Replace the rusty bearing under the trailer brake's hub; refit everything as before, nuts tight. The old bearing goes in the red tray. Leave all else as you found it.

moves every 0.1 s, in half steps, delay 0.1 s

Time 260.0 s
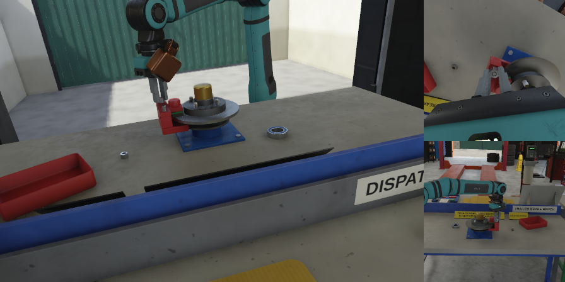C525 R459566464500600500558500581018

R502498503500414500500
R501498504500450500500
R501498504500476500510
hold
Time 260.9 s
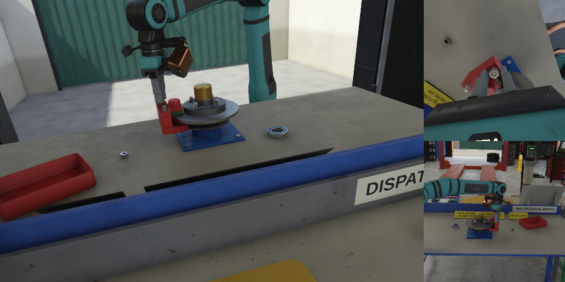C525 R459566464500600500513500599028

R500498502500620500500
R501498502500630500500
R502498503500632500500
R501496504500632500500
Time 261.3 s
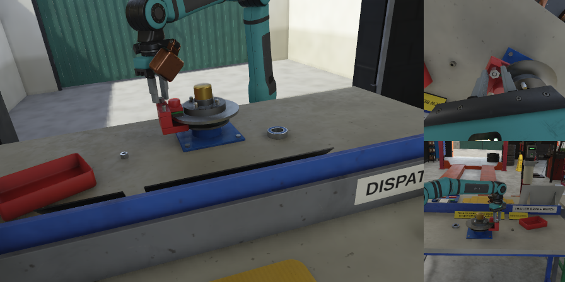C525 R458566464500600500567500574028

R500498503500632500500
R501498503499632502500
R501498502500632502500
R502496502500632500500
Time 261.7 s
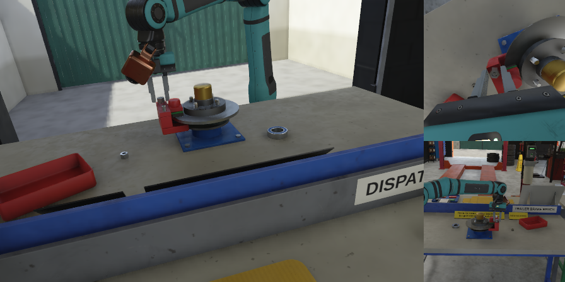C525 R458566464500600500600500504028

R500496502500632500500
R501498502500632500500
R501498502500632500500
R503498503500632500500
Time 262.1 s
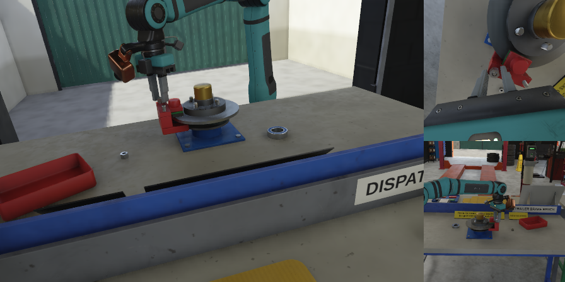C525 R458566464500600500573500431028

R500496503500632500500
R501496503500632500500
R500496502500632500500
R500498502500632500500
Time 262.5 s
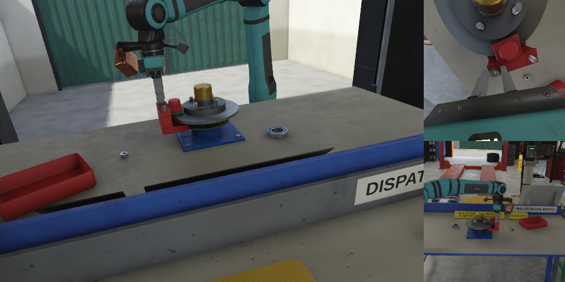C525 R459566464500600500502500400028

R501498504502632500500
R501498504502628499500
R501498502500610500500
R501498501500586500500
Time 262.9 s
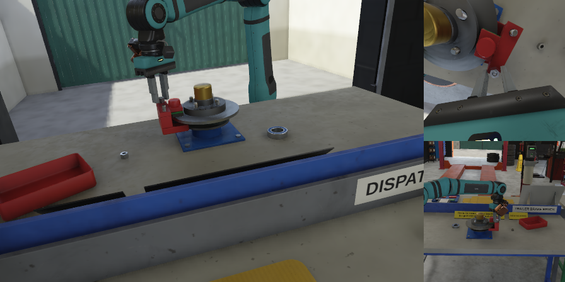C525 R459566464500600500430500429028

R500498503500552500500
hold
hold
R501496503500500500472
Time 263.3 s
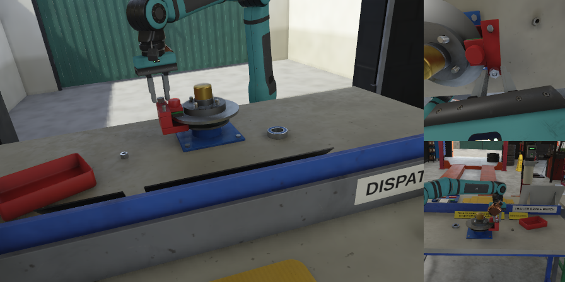C525 R459566464500600500408500462028

hold
hold
hold
hold
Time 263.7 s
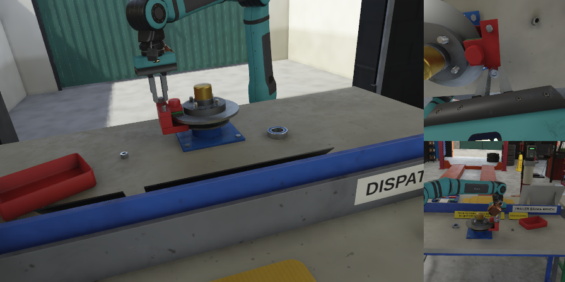C525 R458566464500600500408500462018

hold
R501496503500454500500
R501496503500408500500
R501496503500370500500
R502496504500364500500
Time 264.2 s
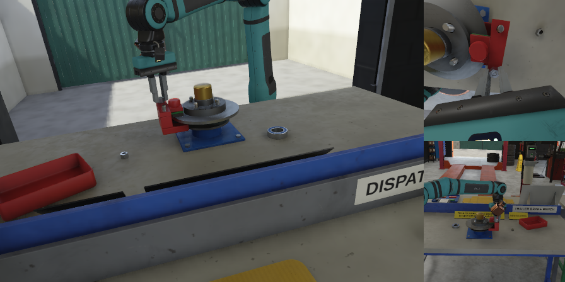C525 R458566464500600500425500434018

R503494503500362500500
R502494503500362500500
R503494503500362500500
R502494504500362500500
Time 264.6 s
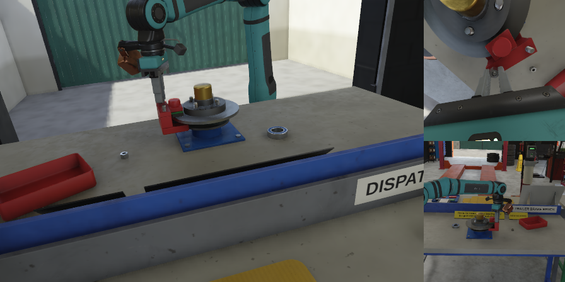C525 R458566464500600500498500400018

R502494504500362500500
R503492505500362500500
R503492504500362500500
R502492504500364500500
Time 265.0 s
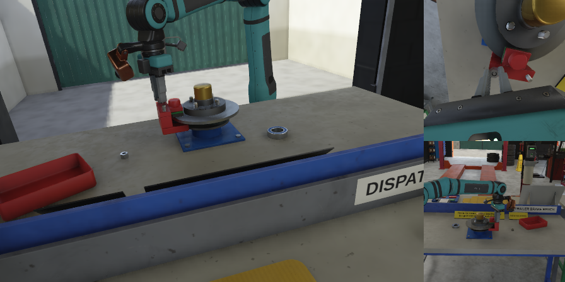C525 R458566464500600500572500431018

R502492503500364500500
R502492504500362500500
R501490504500362500500
R502490504500362500500
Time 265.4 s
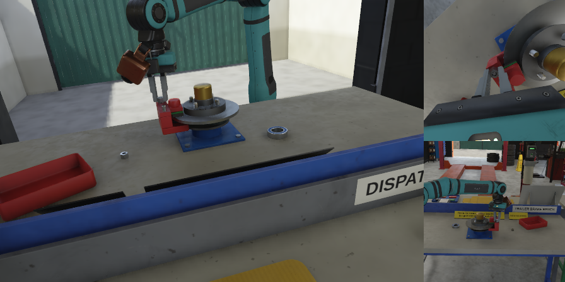C525 R458566464500600500599500517018

R501490504500362500500
R500490504500362500500
R501490506500362500500
R501488504500364500500
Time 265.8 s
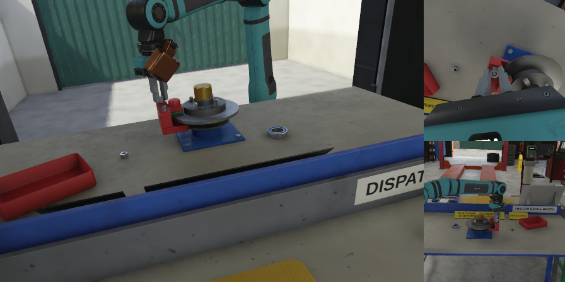C525 R459566464500600500563500578018

R500488504500362500500
R501488504500366500500
R501488504500386500500
R500488504500412500500
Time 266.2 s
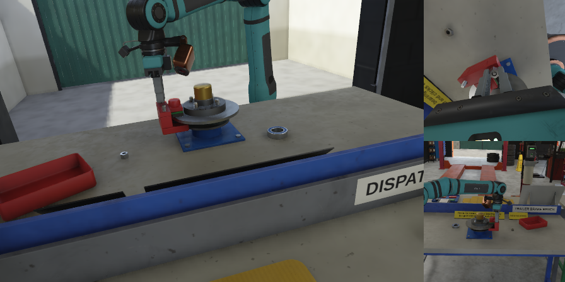C525 R459566464500600500486500599018

R501488504500448500500
hold
hold
hold
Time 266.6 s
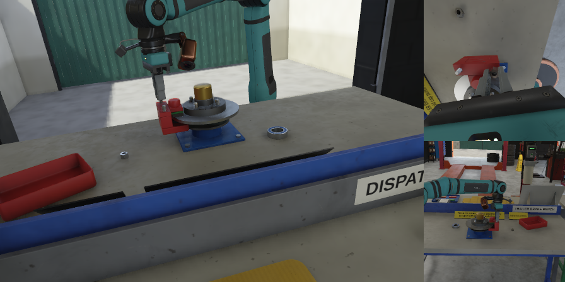C525 R459564464500600500456500590018

R499500502500500500500
hold
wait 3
R501482503
R497468501500504500500
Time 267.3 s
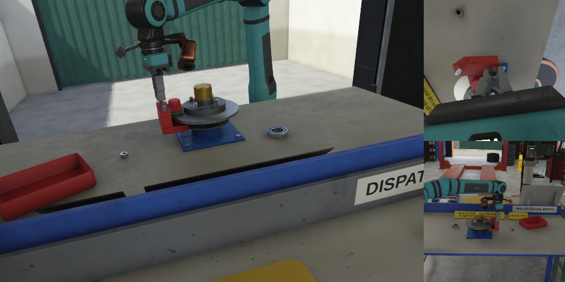C525 R458565464500600500456500590018

R479460492500520500500
R457466484500542500500
R433496474500562500500
R420526469500574500500
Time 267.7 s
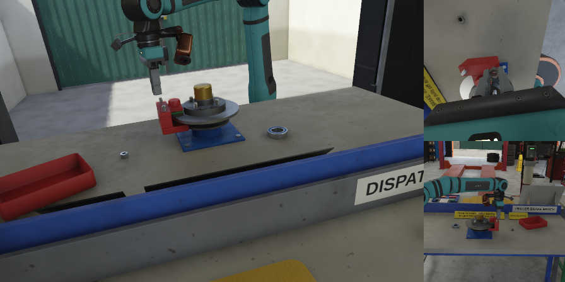C525 R455560463500600500466500594018

R416556466500578500500
R417570469500578502500
R422580470500574502500
R426586472498568502500
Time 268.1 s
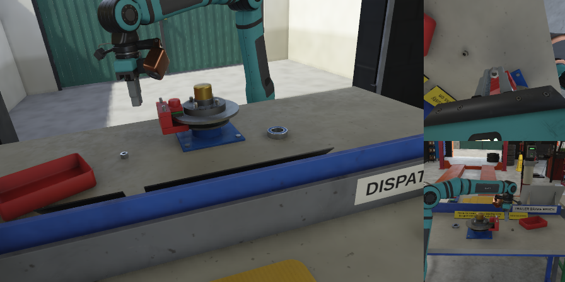C525 R441567457501600501511499599018

R435592476498560500500
R444592479498552501500
R463582486498536501500
R476568493499522503500
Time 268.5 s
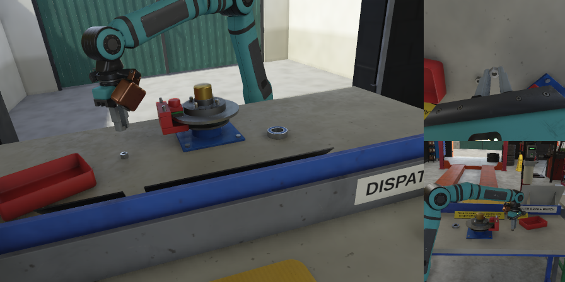C525 R429583452501600500547500588018

R490546499
R497532502500504500500
hold
R501506502
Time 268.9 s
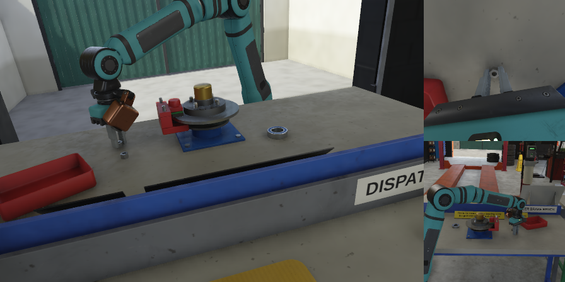C525 R426593451500600500556500583018

hold
hold
R501500502500500500514
hold
hold
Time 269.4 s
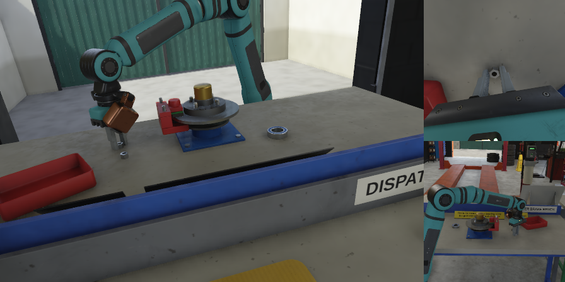C525 R426594451500600500556500583032

hold
R502486503
R502470503
R505442504500498500500
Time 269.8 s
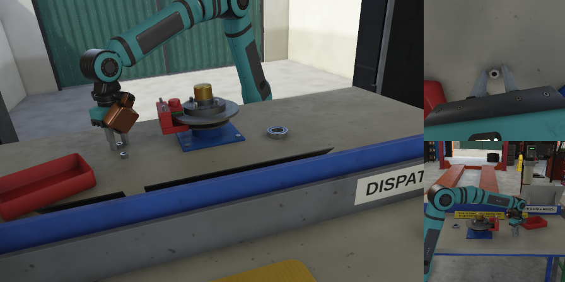C525 R426594451500600500556500583032

R512414504500492500500
R528394505500484500507
R549386509500472500500
R571392512500460500507
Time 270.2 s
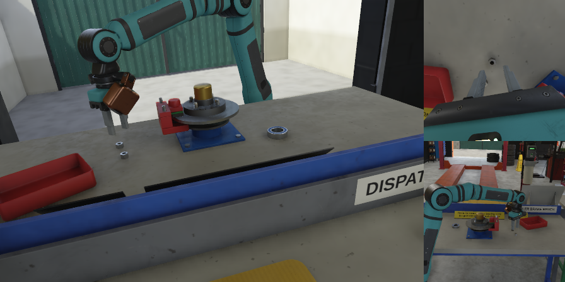C525 R429580451500600500551500586039

R588400515500448500500
R603418517500440500508
R614432519500434500500
R621448518499432498508
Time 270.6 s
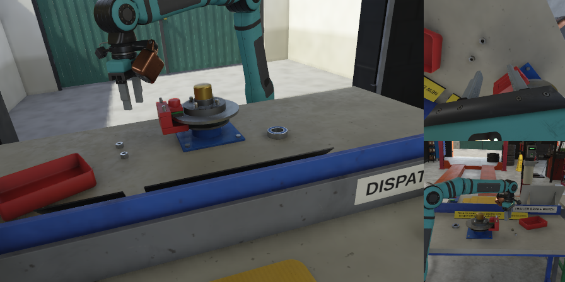C525 R444563453500600500522500598054

R621460518500432498500
R605480518500440498503
R582498513500454500500
R549510511500472500500
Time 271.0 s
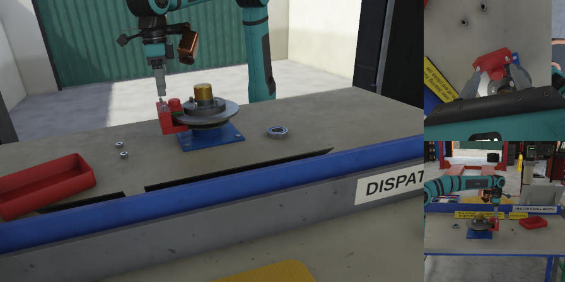C525 R464558456500600500483500599065

R523508505
R507502504500496498500
hold
hold
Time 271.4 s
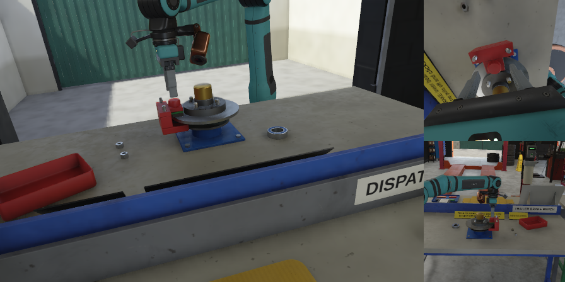C525 R468559457500600500474500597065

hold
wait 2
R501510502
R501524502
R501540502
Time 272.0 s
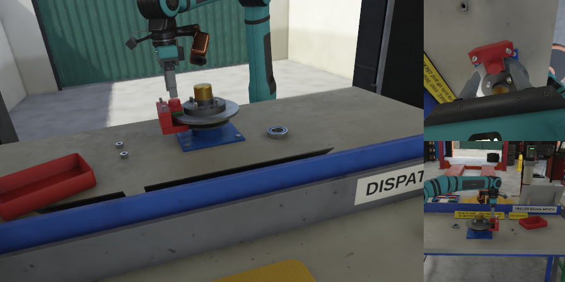C525 R468560457500600500474500597065

R501548502
R501544502
R501534502
R501518502
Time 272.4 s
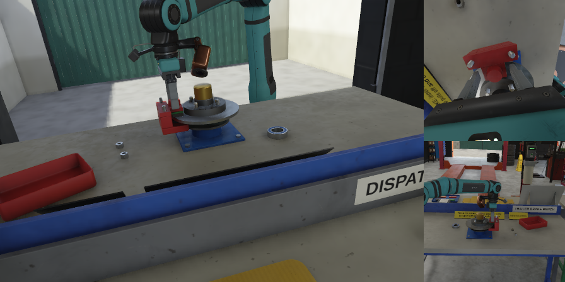C525 R468568457500600500474500597065

hold
hold
hold
R499498502500500500460
R499498502500500500460
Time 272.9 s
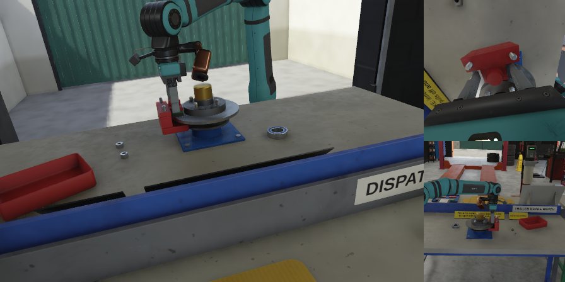C525 R469570457500600500474500597065

R501498502498500499460
R501496502498500499490
R501488502498500499490
R501474502500500500490
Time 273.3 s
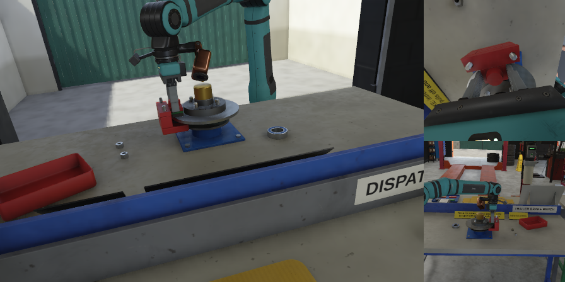C525 R468570457500600500474500597052

R501456502
R501440504
R499432504
R499430504
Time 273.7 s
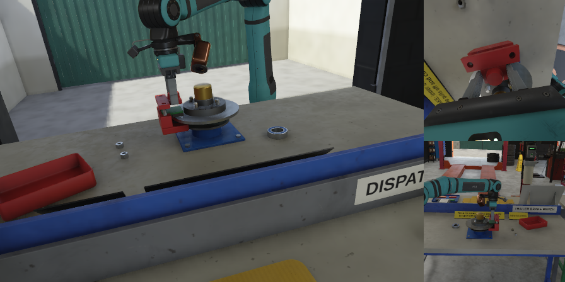C525 R469563457501600500474500597052

R487426501
R469420500499502502500
R438428500499506502500
R406452503500510500500
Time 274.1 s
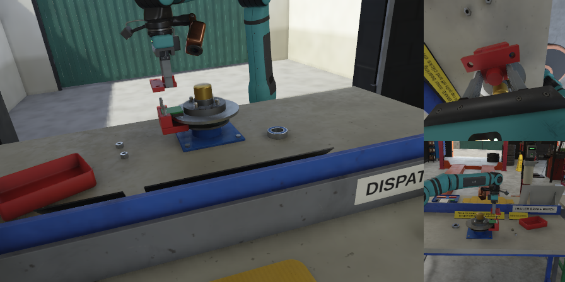C525 R465551456500600500475500597052

R384486504500512500500
R372516503500514500500
R375532503500514502500
R380542502500512502500
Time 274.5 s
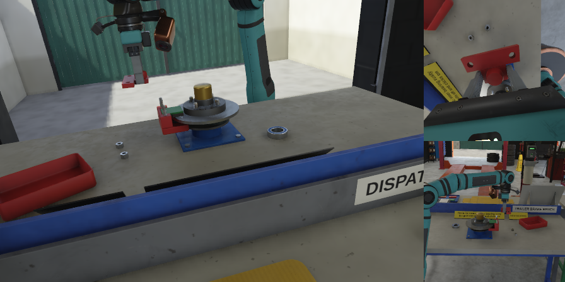C525 R446549456501600500482500598052

R382552501500512502500
R384558504500512502500
R387566504500512502500
R391568502500510502500
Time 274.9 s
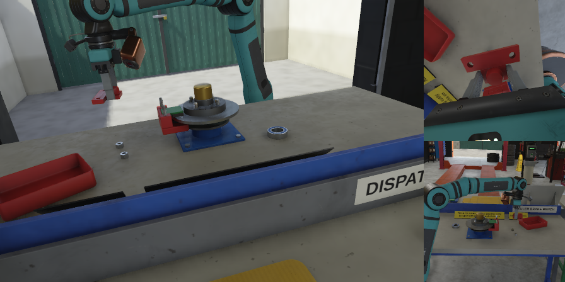C525 R423561456501600500490500600052

R395574503500510502500
R400580502500510502500
R406586502500510502500
R414592502500510502500
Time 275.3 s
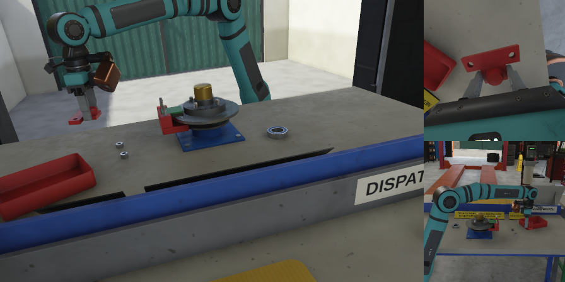C525 R407573456501600500496500600052

R432592502
R454582501498504500500
R474564502498502500500
R490546502
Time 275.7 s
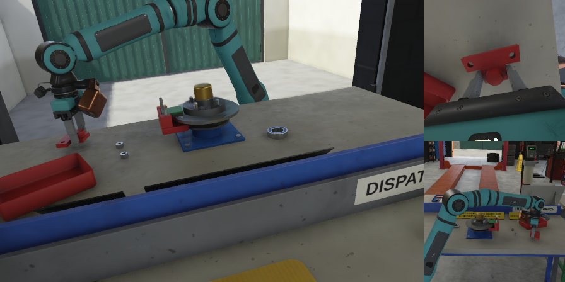C525 R395589456501600500500500600052

R498526502
R502508502500500502500
hold
hold
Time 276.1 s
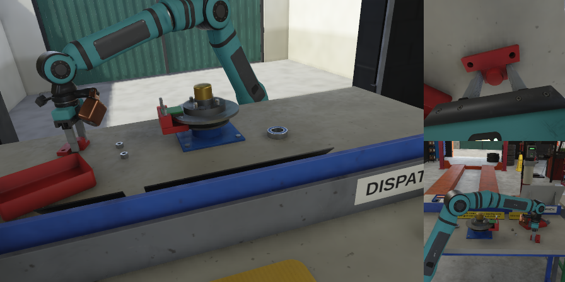C525 R394594456501600500500500600052

hold
R500498500500500502513
hold
hold
hold
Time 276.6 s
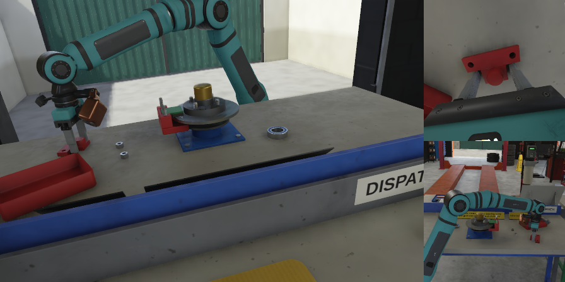C525 R394594456500600500500500600065

R500494504
R500482504
R502464504
R506442502
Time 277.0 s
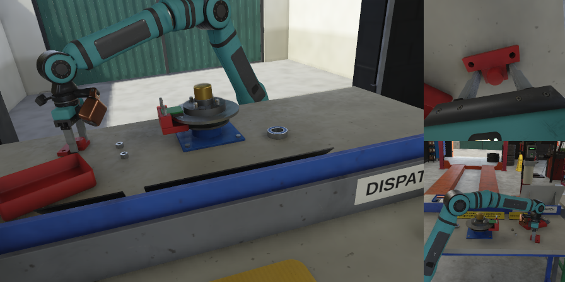C525 R394593456500600500500500600065

R516426502
R542420502500496500500
R570420502500492500500
R594428503500490500500
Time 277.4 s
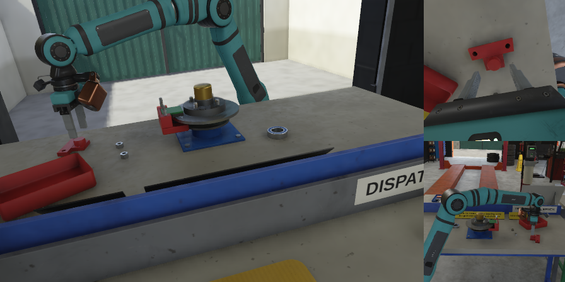C525 R398581456500600500499500600065

R608436504498490500500
R614446505500490498500
R618452505500488498500
R618456502500488498500
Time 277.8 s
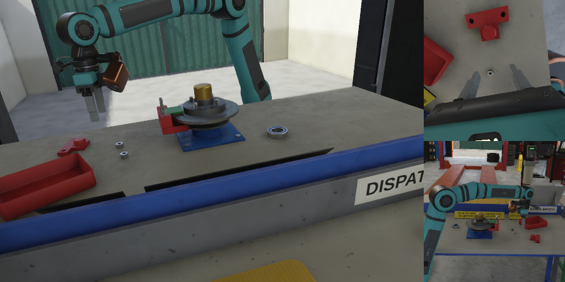C525 R417571457500600500493500600065

R620458502500488500500
R622462503500488500500
R623466503500488500503
R623470504498488498500
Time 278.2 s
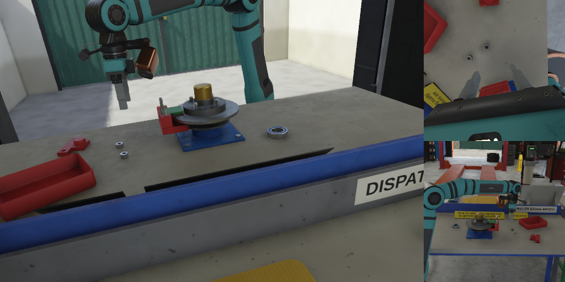C525 R437564456499600500485500599065

R621474504498488498500
R619478503498488498500
R611484504500488500500
R589496503500490500500
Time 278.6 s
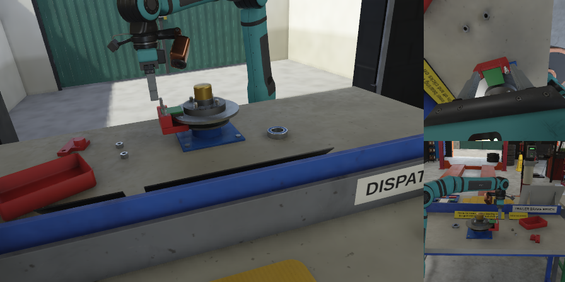C525 R458560457500600500478500598068

R561504502
R532506502
hold
hold
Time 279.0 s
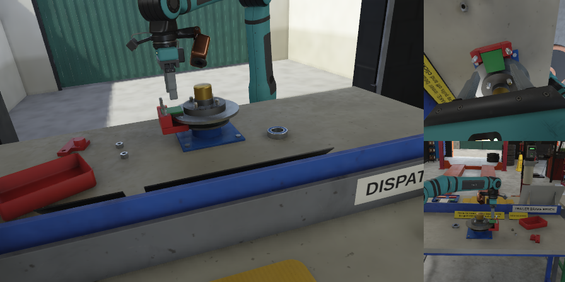C525 R469561457499600500475500597068

R501498502
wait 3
R499512502
R499528502
R499548502
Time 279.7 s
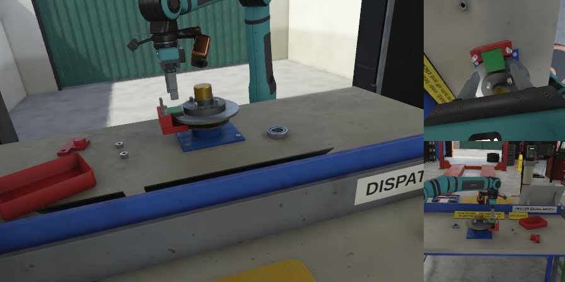C525 R469561457500600500475500597068

R501556502
R501552502
R501540502
R501522502
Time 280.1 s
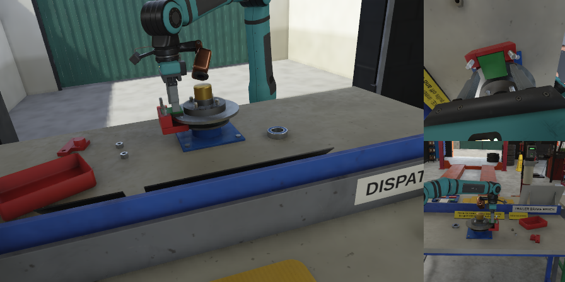C525 R469570457500600500475500597068

R501508502500500500460
R501500502500500500460
R501498502500500500460
R501496502500498500490
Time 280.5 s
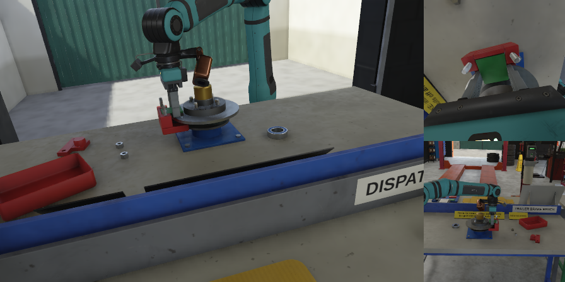C525 R469574457500600500475500597053

R501494502500498500490
R499482502500500500490
R499464504
R499448504
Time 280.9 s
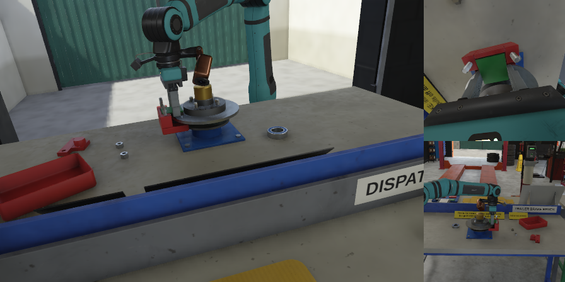C525 R469572457500600500474500597053

R501438504
R501434502
R506430502500502500500
R518420501500510500500
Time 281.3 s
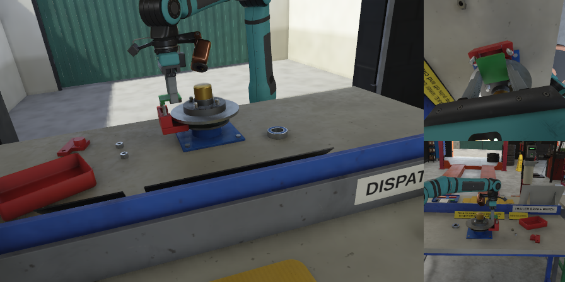C525 R469562457500600500475500597053

R539414502500522500500
R574422502500542500500
R604446501498560500500
R625474500498572500500
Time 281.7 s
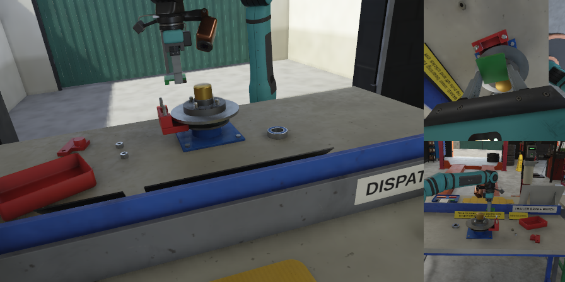C525 R477549456500600500491500600053

R634498500498576500500
R634516499500576498500
R634528498500576498500
R631536498499576498500
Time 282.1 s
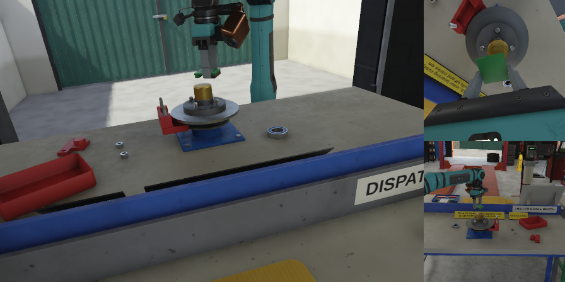C525 R499549456499600500535500594053

R628542499499576498500
R627548500499574498500
R626552501499572498500
R626556500499572499500
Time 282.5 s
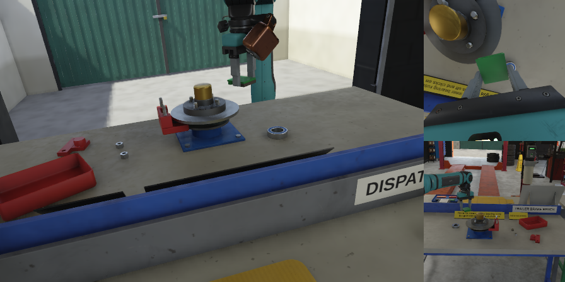C525 R521557455500600500573500569053

R625558499498570499500
R622562498498570499500
R620564500500568500500
R617570500500568500500
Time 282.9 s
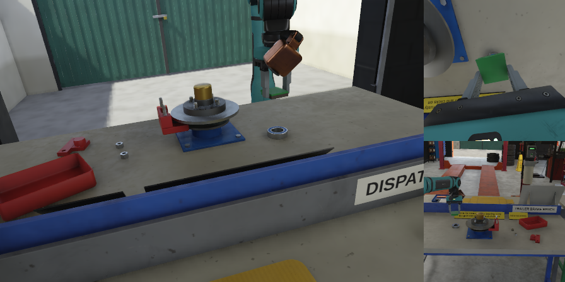C525 R545569455500600500596500528053

R615574500501566498500
R610580500498564498500
R602582500498558498500
R582578499500548500500
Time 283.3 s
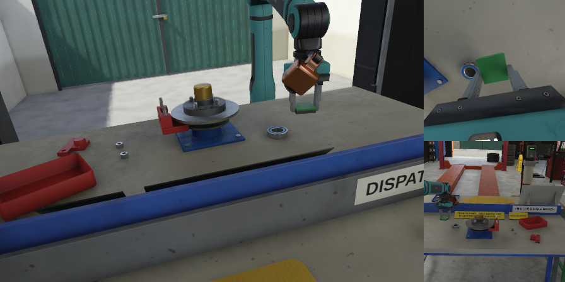C525 R562580454500600500600500493053

R558570500500534500500
R531554500
R513540503500508498500
hold
